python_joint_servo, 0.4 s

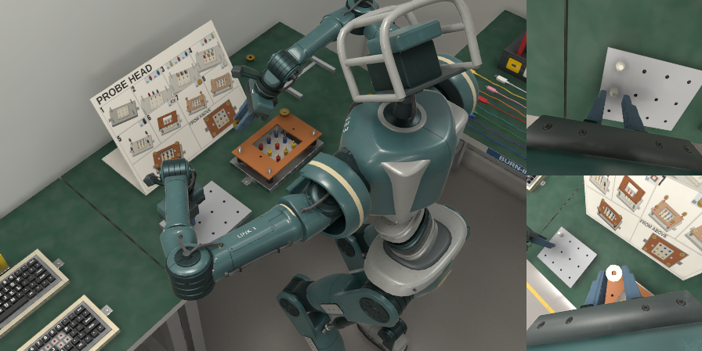R joints 94 16 -87 109 -108 70 -133, 427 89 168, 34 40 -85, 76 -65 0, 27. L joints 111 80 -122 120 -92 79 -141, 361 360 53, 0 0 -100, 0 -100 0, 28. Torso joints 331. Base. Camera -385 871 1357, 43 -45 -78, -74 -68 -1
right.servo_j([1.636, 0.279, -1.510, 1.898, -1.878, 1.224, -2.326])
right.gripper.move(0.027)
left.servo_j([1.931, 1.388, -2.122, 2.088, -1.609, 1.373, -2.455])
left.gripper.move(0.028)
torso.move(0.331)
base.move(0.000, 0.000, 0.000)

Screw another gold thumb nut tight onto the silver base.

right.servo_j([1.557, 0.274, -1.586, 1.906, -1.992, 1.163, -2.298])
right.gripper.move(0.000)
